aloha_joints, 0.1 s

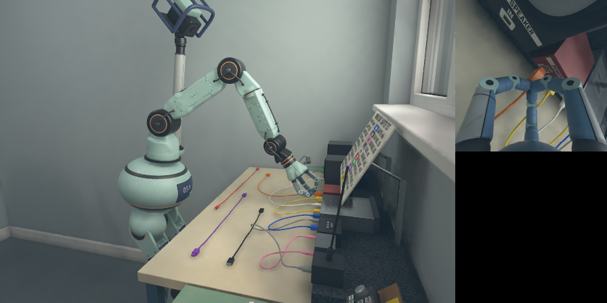R joints -5 43 106 23 -17 49, 624 28 47, 64 -5 -77, 26 -92 28, 1, tips 0 -9 132, 6 3 130, -8 6 133. Torso joints 286. Base. Camera 692 -1206 487, -32 92 -21, 95 32 -3
[-0.082, 0.755, 1.843, 0.397, -0.291, 0.852, 0.01, 0.000, -0.009, 0.132, 0.006, 0.003, 0.130, -0.008, 0.006, 0.133, 0.286, 0.000, 0.000, 0.000]

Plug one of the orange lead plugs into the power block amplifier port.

[-0.078, 0.765, 1.832, 0.386, -0.290, 0.859, 0.00, 0.000, -0.006, 0.130, 0.003, 0.002, 0.128, -0.002, 0.001, 0.128, 0.286, 0.000, 0.000, 0.000]
